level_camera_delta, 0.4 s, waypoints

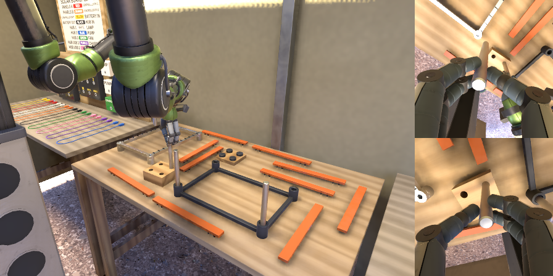R -148 401 952, -1 100 0, 60 1 -80, 10, tips 0 -14 145, 12 13 146, -12 13 146. L -218 234 1071, -4 100 -1, 99 4 -12, 3, tips 0 10 144, 12 -12 146, -12 -9 146. Base. Camera 557, 0 38 92, 100 1 0

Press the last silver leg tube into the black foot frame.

R500494500500499499490t500515493i500488495m500489495 L504502500500500500497t500488494i500514494m500511495 B500500500
